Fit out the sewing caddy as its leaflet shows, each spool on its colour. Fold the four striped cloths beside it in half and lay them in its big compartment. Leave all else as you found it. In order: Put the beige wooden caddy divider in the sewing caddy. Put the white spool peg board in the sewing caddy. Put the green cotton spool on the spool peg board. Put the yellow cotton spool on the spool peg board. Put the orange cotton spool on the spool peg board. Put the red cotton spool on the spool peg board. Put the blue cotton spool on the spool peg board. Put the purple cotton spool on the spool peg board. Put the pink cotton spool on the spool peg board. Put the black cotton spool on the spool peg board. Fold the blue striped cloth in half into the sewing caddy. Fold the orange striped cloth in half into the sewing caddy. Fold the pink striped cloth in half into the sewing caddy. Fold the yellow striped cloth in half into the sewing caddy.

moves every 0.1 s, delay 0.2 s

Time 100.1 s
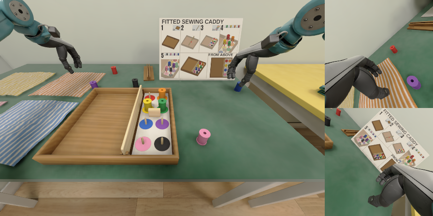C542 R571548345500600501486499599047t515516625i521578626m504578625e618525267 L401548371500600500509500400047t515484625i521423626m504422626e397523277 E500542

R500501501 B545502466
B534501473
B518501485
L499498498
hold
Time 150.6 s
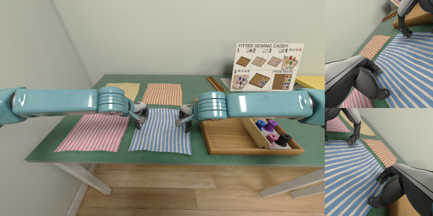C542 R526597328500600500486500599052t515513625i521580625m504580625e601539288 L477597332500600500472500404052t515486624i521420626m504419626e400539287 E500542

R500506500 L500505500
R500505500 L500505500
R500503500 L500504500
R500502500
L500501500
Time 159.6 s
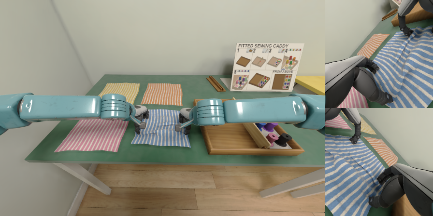C542 R526600328500600501486499599049t515513625i521577626m504578625e601541288 L477601332500600501472501404078t515502624i521409625m504409626e400541287 E500542

R499489498501500500500t500494499 L501490497501500500500t500494502
R497491496502500500500 L503492495502500500500
R496494493503500500500 L505494493503500500500t500495501
R495496491504500500500 L506496491504500500500
R495498490504500500500 L506497490504500500500
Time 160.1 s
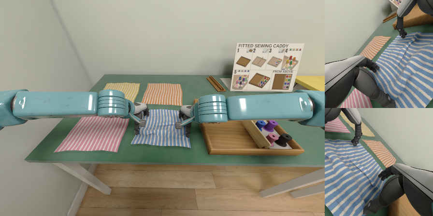C542 R525595327500600504486496599090t515495625i521599625m504599626e601538288 L478595331500600504472504404092t516508624i521401625m504401626e400539287 E500542

R494499490504500499500 L506498490504500499500
R494499490504500499500 L506499490504500499500
R494501491504500500500 L505501490504500500500
R496504493503500500500 L504505492503500500500
R498507496 L503508495e503502502
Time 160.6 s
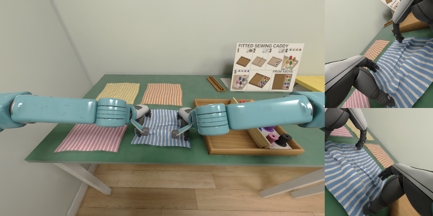C542 R523594323501599511486489598090t515494624i521599625m504599626e599538289 L481594326501599511472511405090t516506624i521401625m504401626e401539287 E500542

R499509498 L501509498
R500508499 L500508500
R500506500 L500507500
R499505500 L500505500
R500505500 L500504500
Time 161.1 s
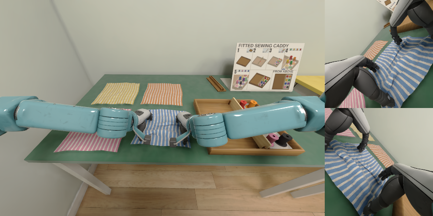C542 R521597321501599514486487598090t515494624i521599625m504599626e597541290 L482597324501599514472513405090t516506624i521401625m504401626e402541288 E500542

R500504500 L500504500
L500503500
R500502500 L500502500
hold
Lt499500500
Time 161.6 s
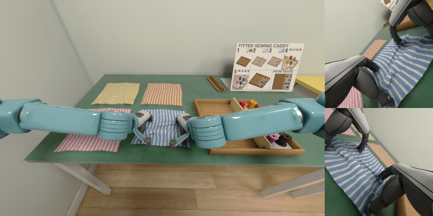C542 R521599321501599513486487598090t515494624i521599625m504599626e597542290 L482599324501599513472513405090t515506624i521401625m504401626e402542288 E500542

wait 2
R500502498 L500501499
R500502497 L500501497
R500502495 L499501494
R500502493 L499501493
R500502492t501497499 L499501493
R500502492t501496499 L499501493t501502500
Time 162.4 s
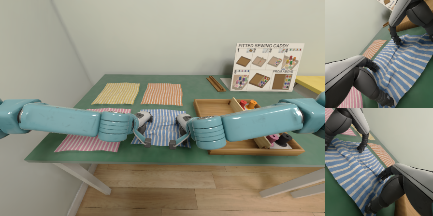C542 R521599320501599513486487598087t514498625i521599625m504599626e597542290 L482599322501599513472513405089t514504625i521401625m504401626e402543287 E500542

R499502491t501495499 L499501492t501503500
R499502491t501494499 L500501492
R499502492t502493499 L500501492t501504499
R500502492 L499501493
R500502492t502494499 L499501493t502504499
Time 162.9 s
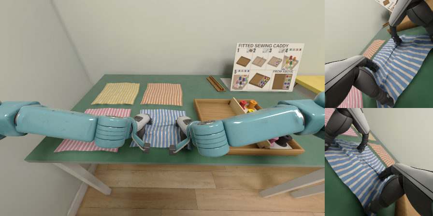C542 R521599316501599513486487598088t514496625i521599625m504599626e597542290 L482599319501599513472513405089t514504625i521401625m504401626e401543287 E500542

R500502492 L499501492
R500502492 L499501492t502504499
R500502491 L499501493
R500502492t501497499 L500501494
R500502493 L500501494
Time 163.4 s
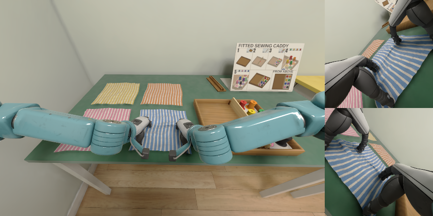C542 R521599312501599513486487598091t515493624i521599625m504599626e596543291 L482599315501599513472513405090t515506625i521401625m504401626e401544287 E500542

R499502494t501498499 L500501495t501503499e501498500
L499501496
R500502497
hold
L500501500
